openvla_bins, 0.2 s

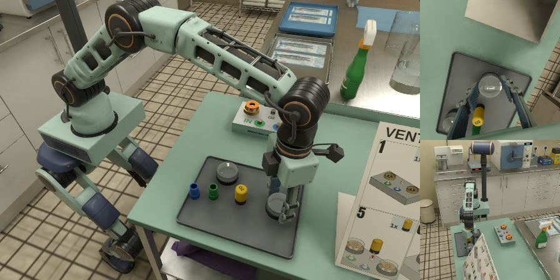R 158 145 646, 3 73 69, 23 66 -71, 56. Base. Camera 1452, -3 -72 -69

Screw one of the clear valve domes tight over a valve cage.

132 107 128 126 96 98 100 128 128 128
